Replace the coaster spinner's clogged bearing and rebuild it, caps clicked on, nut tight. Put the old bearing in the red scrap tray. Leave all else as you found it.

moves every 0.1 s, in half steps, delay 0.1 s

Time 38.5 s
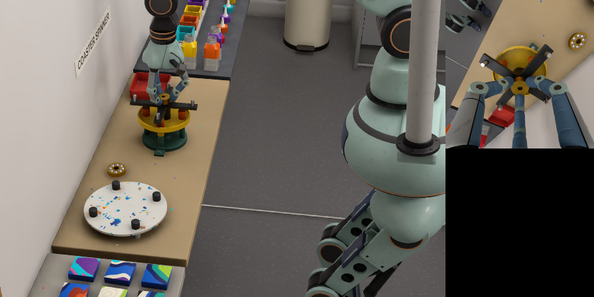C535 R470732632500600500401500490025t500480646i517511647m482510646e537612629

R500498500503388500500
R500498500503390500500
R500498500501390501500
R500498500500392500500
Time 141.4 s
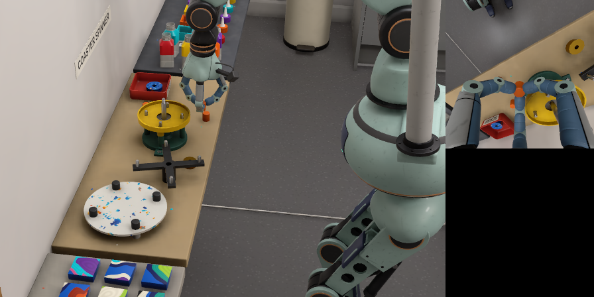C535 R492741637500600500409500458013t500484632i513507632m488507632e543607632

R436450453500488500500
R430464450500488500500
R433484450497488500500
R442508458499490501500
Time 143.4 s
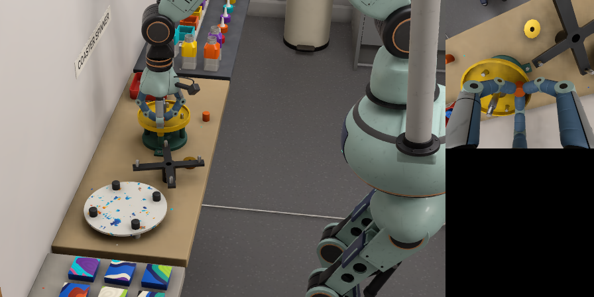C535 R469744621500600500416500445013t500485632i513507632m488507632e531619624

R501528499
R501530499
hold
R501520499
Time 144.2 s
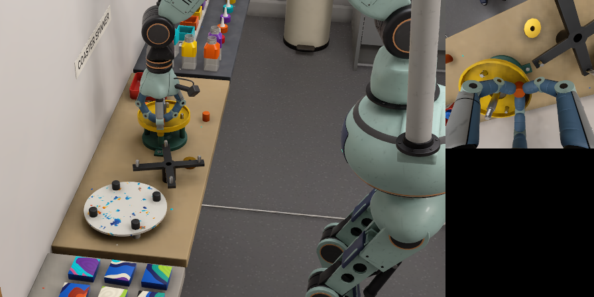C535 R469745621500600500416500445013t500485631i513507632m488507632e530619624

R501494499
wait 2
R501494499t500510494i486492489m514492489
R501492499t500499500i499500500m501500500
Rt500498500i502501500m498501500
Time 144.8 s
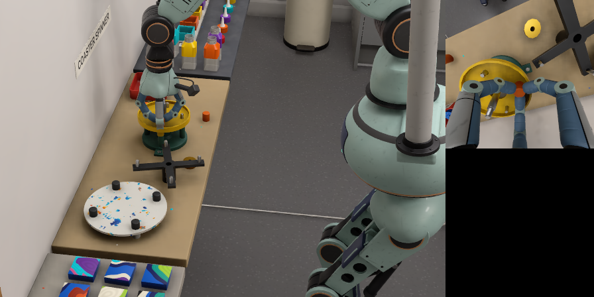C535 R469744621500600500416500445013t500485632i512507633m488507633e530619624

Rt500496500i504502500m496502500
Rt500492500i508504499m493504499
Rt500494501m492504499
Ri504503500m495503500
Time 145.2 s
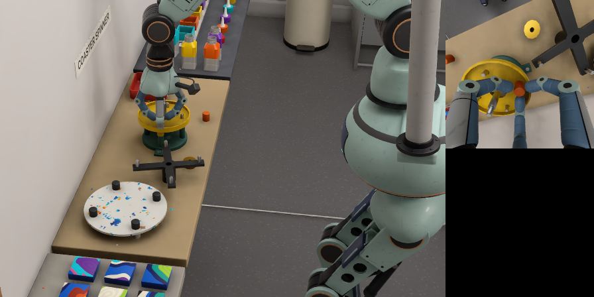C535 R469743620500600500416500445025t500478632i518510632m483510633e531618624

R500496500m498501500
R500474500
R498448504
R496434520500502500500
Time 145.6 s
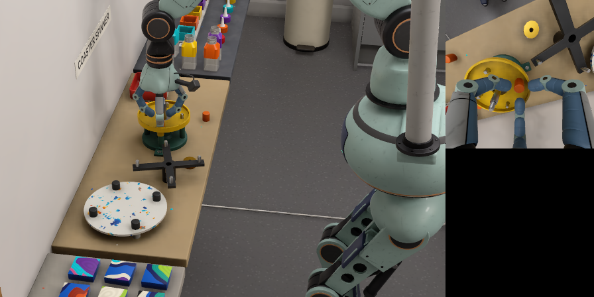C535 R469740620500600500416500445031t500476633i520512632m479512633e532617624

R491436541500504500500
R483458567500508500500
R474482587500510500500
R472508596499512499500
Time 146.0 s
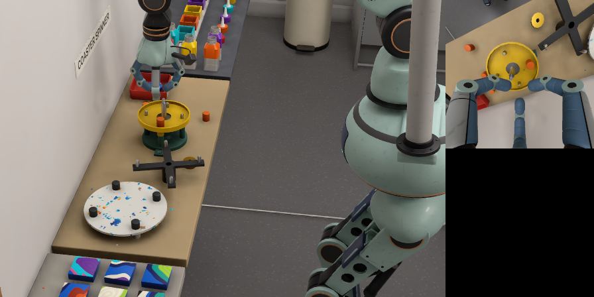C535 R466729631499600500414499449031t500476633i520512632m479512633e536612628

R473524595500512500500
R473540592501512501500
R475548585501510501500
R478562580500508500500
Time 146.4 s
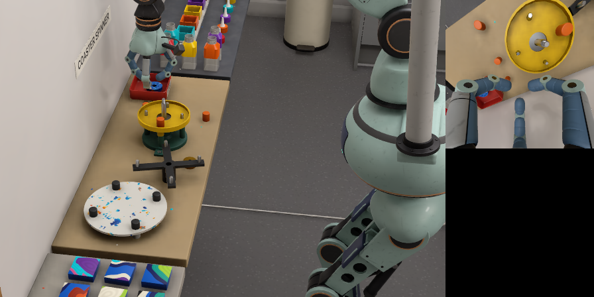C535 R460735651500600499410499457031t500476633i520512632m479512633e531619637

R480570567500508500500
R487568542
R494556517
R498534504
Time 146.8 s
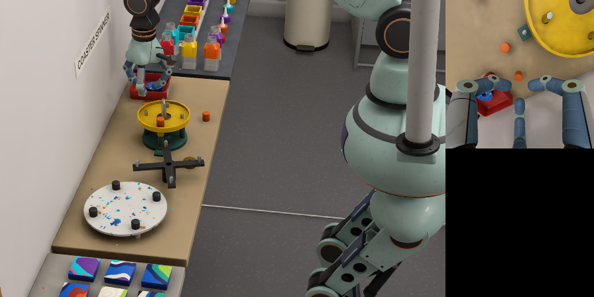C535 R457749663500600499408500461031t500476633i520512632m479512633e525632645

hold
hold
hold
hold
R500522503501502499500
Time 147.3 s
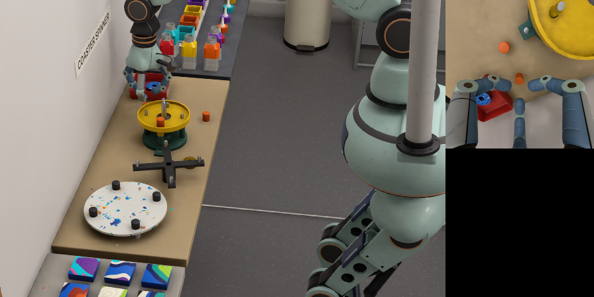C535 R457752664500600499408499461031t500476633i520512632m479512633e523635646

R500542503
R499546501
R499534501501500501500
R500518500
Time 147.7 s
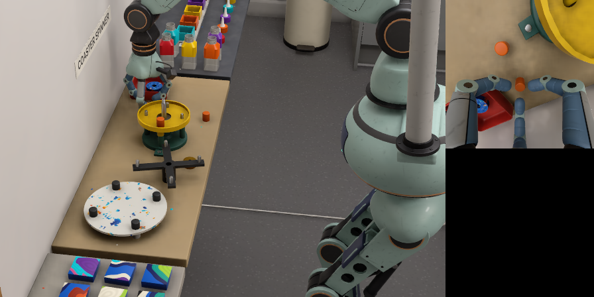C535 R456758664500600500408500461031t500476633i520512632m479512633e521639646

hold
hold
hold
Rt500506500i496497500m504497500
hold
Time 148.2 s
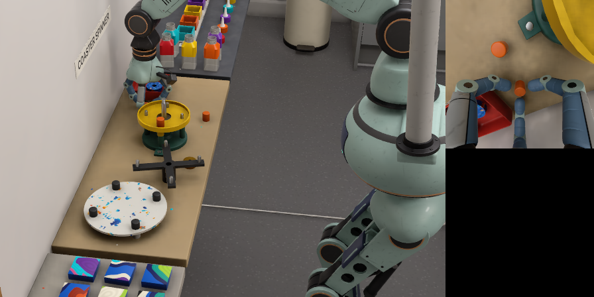C535 R456761664500600501408500461031t500476633i520512632m479512633e521641646

Rt500505500i496497500m504497500
Rt500503500i496498500m505498500
Rt500503500i496498500m505498500
Rt500503500i495498500m505498500
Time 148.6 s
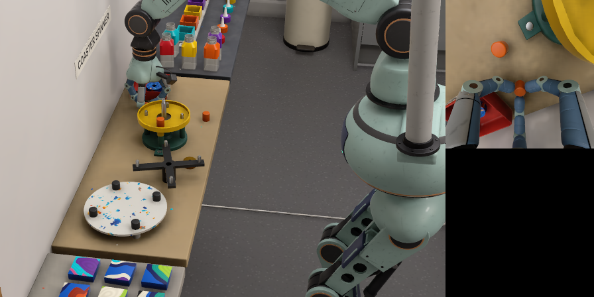C535 R456760664500600501408500461020t500483633i516509633m484509633e521641646

Rt500504500i495498500m504497500
Rt500502498i497498497m503498497
Rt500506495i491494492m510494492
Rt500511491i485491486m516491486
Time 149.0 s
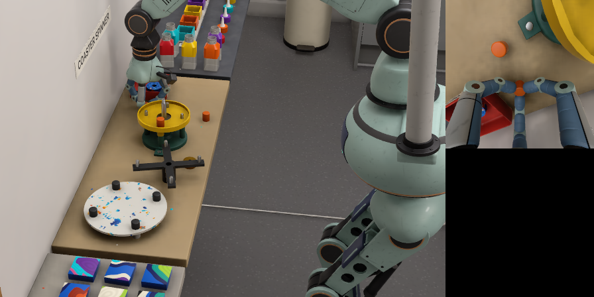C535 R456760664500600501408500461014t500485633i513507633m487508633e521640646

R500488500t500512491i484491487m517491486
R500468500
R503444492499498501500
R505426476497492500500
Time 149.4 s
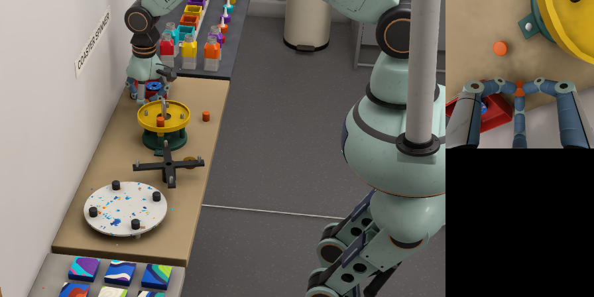C535 R456757664500600501408500461013t500485632i512507632m487507632e521638646

R505420455499484499500t500511492
R506430435501478499500
R508442420501474499500
R508454411500472500500
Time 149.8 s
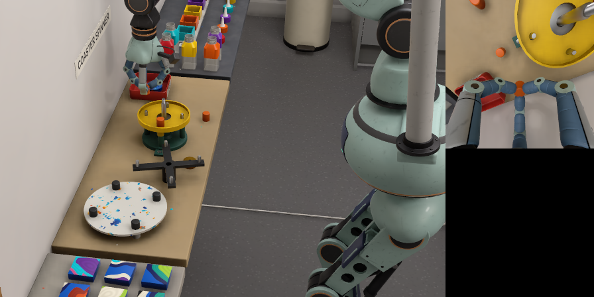C535 R458741655499600500412500452013t500485632i512507632m487507632e527627640

R508464411500472500500
R506478424499476499500
R505496446499482499500
R503516473
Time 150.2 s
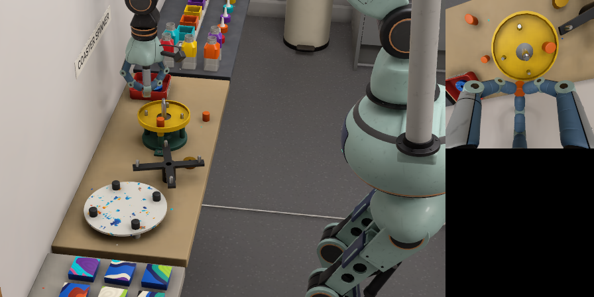C535 R459733637500600500424500435013t500485632i512507632m487507632e530620631

R500522492499496499500
R499514499
R500502500499500501500
R500500500
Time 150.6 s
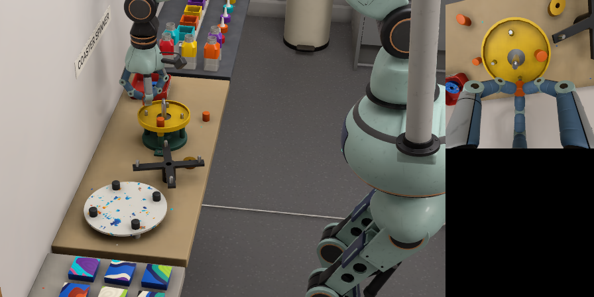C535 R460736633500600500427500432013t500485632i512507632m487507632e529621630

hold
R500506500t500517487i478488480m523487478
R500514500t500518486i477487478m524486476
R499522499
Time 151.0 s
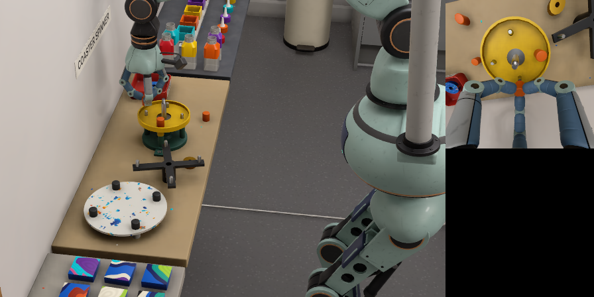C535 R460737633500600499427499432013t500486632i512507632m487507632e529621630

R499524499i476487478
R500522500503500500500
R500522500t500518485
R500522500500500500500
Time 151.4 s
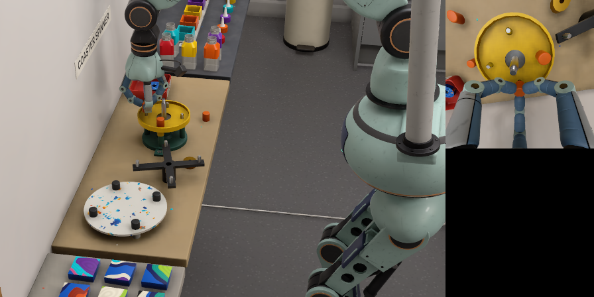C535 R460742633500600500427500432013t500486632i512507632m487507632e527623630

R499522501
R499522501
R500530500t500518486i476486477
R500532500
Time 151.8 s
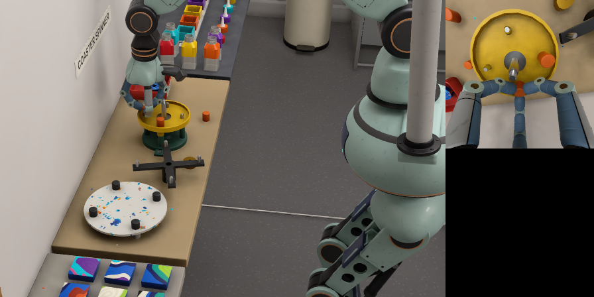C535 R459744633499600500427500432013t500486631i512507631m487508632e526625630

hold
R500524500
R500512500
R500504500
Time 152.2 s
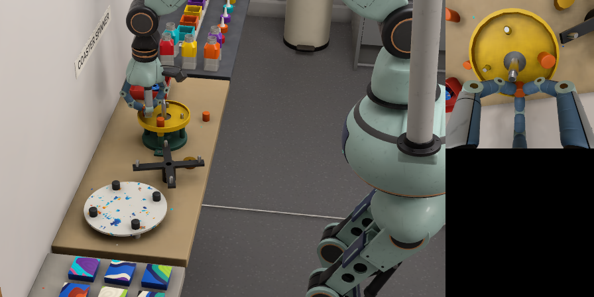C535 R459744633499600500427499432013t500485631i512507631m487507631e526625630

R500498500
R500496500
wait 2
R500496500t500510493i486492489m514492489
Rt500500499i499500500m501500500
Rt500498500i502501500m498501500
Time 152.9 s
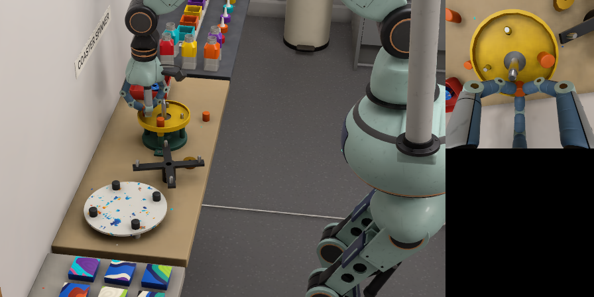C535 R459744633500600500427500432013t500485632i512507632m487507632e526625630

R500496500t500496500i504502500m496502500
Rt500492501i507504500m493504500
Rt500493500
Rt500496500
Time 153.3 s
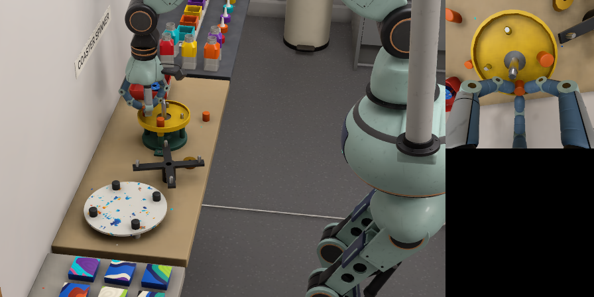C535 R459743633500600500427500432022t500481632i516509632m483509632e527624630

R501496501t500499500m499501500
R503476503500498500500
R505454509500494500500
R512448519500486500500
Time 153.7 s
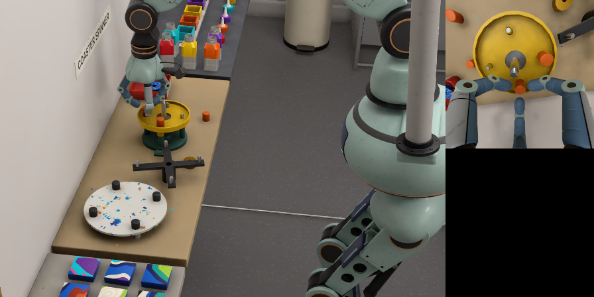C535 R460741633500600500427500431030t500477632i520511633m480512632e528623630

R517454530500478500500
R520470536500472500500
R522482542501468499500
R524496544501466499500
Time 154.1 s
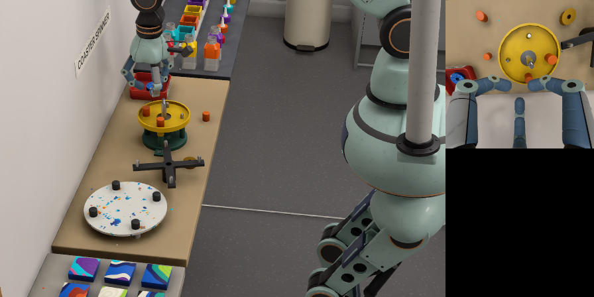C535 R463732639499600500438499421030t500477632i520511633m480512632e533617632

R524504544500466500500
R524514541500468500500
R522520542501468499500
R522530542501468499500
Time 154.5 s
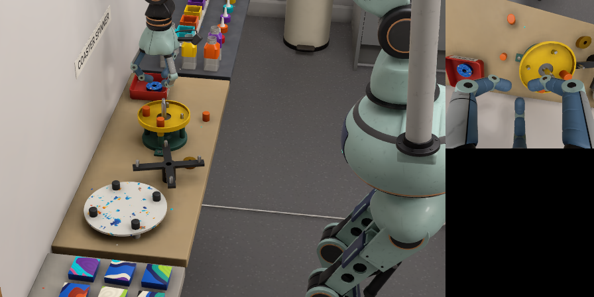C535 R468732648499600500460499408030t500477632i520511633m480512632e535615637

R521538541500468500500
R520552536501472501500
R516560529501478501500
R508562517500488500500
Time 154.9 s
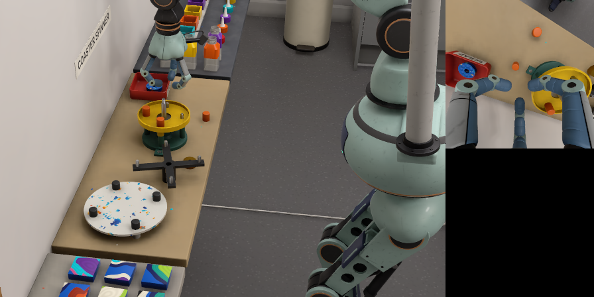C535 R472741657500600500482500402030t500477632i520511633m480512632e534617641

R503554506
R500532500
hold
R500500500
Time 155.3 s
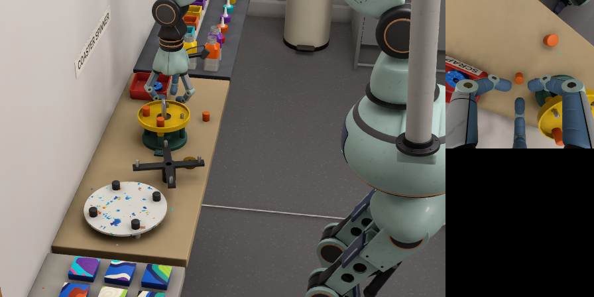C535 R473752659500600499488499401030t500477632i520511633m480512632e530623644

hold
hold
R499522501
R500542503
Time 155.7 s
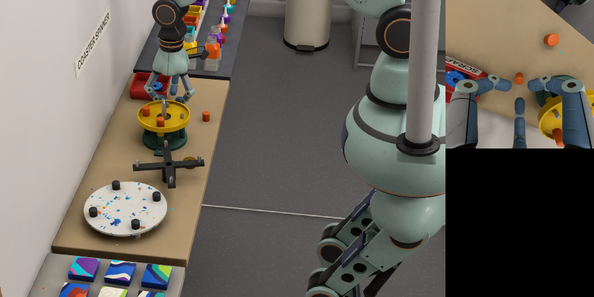C535 R473752659500600500487500401030t500477632i520511633m480512632e530623644

R500544503
R499532501
R500518500
hold
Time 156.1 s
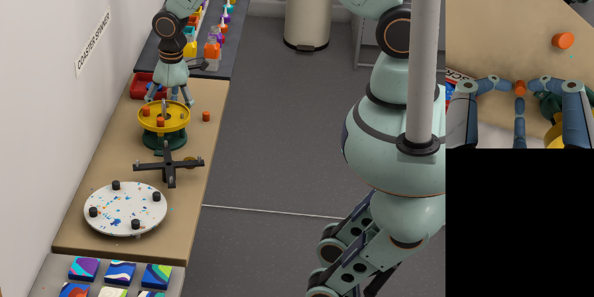C535 R473760659500600500487500401030t500477632i520511633m480512632e527629645

hold
Rt500506500i496498500m504498500
R500502500
Ri496498500m504498500
Rt500503500i496498500m504497500
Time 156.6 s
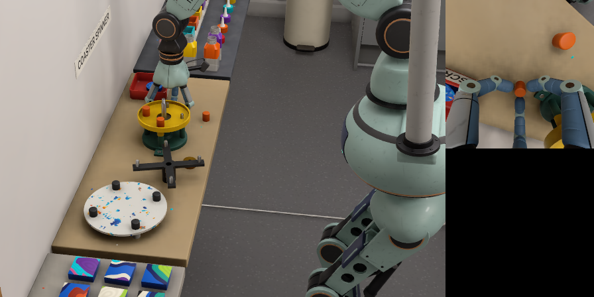C535 R473761659500600500487500401024t500481632i518510633m482510633e526629645

Rt500503500i496498500m504497500
Rt500503500i496498500m504497500
Rt500504500i495497500m505498500
Rt500501499i496498498m504498498
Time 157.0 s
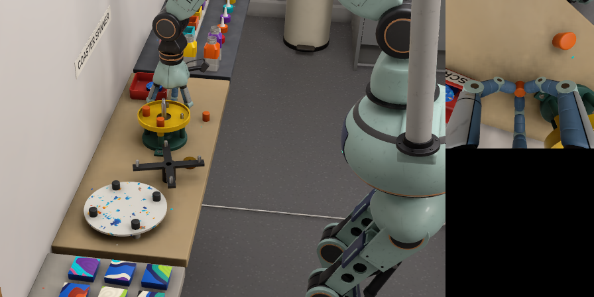C535 R473761659500600500487500401016t500484633i514508633m486508633e526629645

Rt500506495i490494492m510495492
Rt500511491i484491486m516491486
R500496500t500512492i483491486m516491486
R501476499501500499500i484491486m516491487
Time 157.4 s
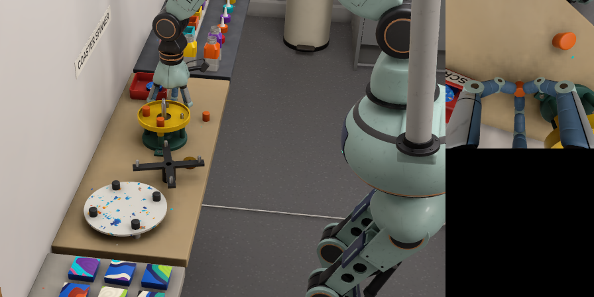C535 R473761659500600500487500401013t500485632i513507632m488507632e526629645

R502452496
R499428487500502500500
R498414477500506500500
R498412459500512500500
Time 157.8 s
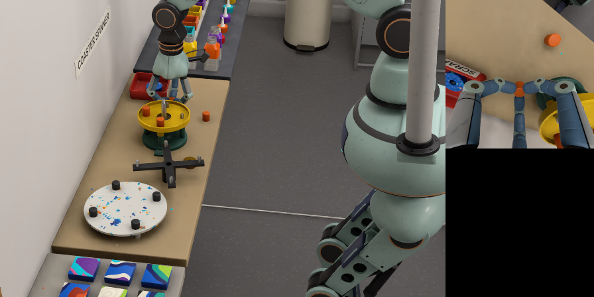C535 R473751658500600500487500401013t500485632i512507632m487507632e530623643

R497420443500516500500
R496444439500518500500
R494470443499518499500
R496500463
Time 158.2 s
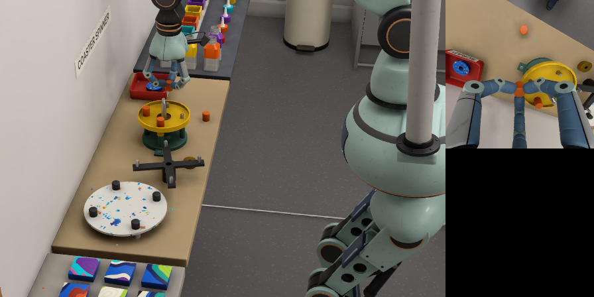C535 R473735647499600501476501403013t500485632i512507632m487507632e537613636

R498520483499504499500
R500520497
R500508500
hold
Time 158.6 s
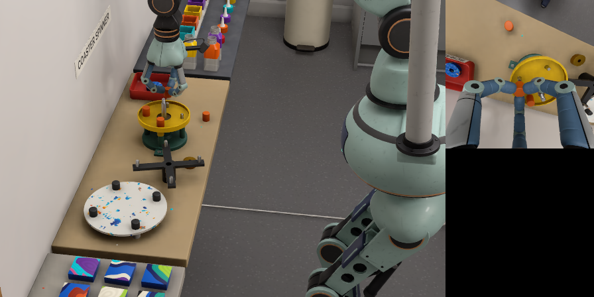C535 R472737643500600500471501404013t500485632i512507632m487507632e536614634

hold
R500510500t500517486i479487479m522488480
R500518500499500501500t500518485i477486477m523487478
R500522500
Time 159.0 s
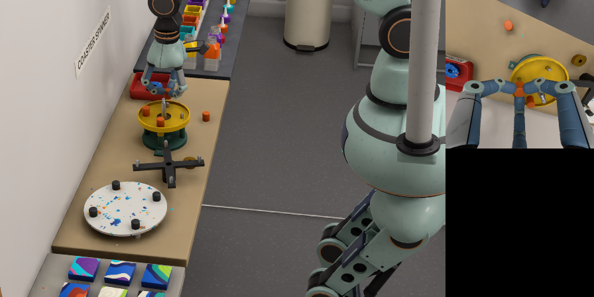C535 R472738642500600500471500404013t500485632i512507632m487507632e535614634

R499522501
R499524501i477485477
R500522500
R500520500
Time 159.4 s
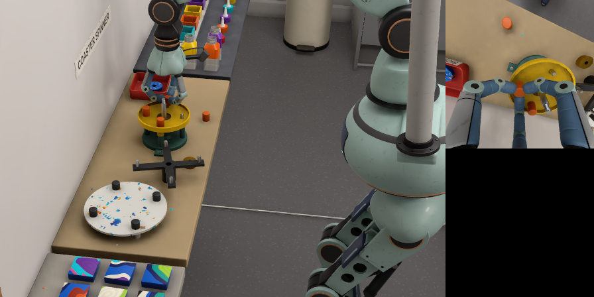C535 R472743643500600500471500404013t500485632i512507632m487507632e533617635

R500520500
R500524500
R500530500i476486477m524487477
R500530500
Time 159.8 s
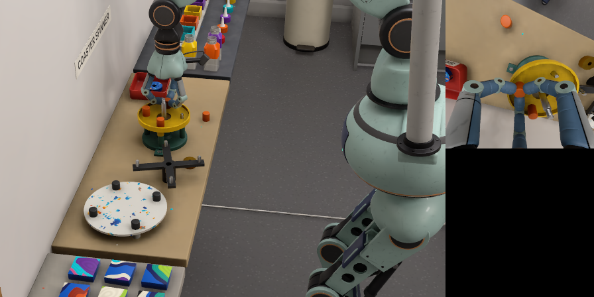C535 R472745642499600500471499404013t500485631i513508631m487507631e532618635

R500526500
R500514500
R500504500
R501498499
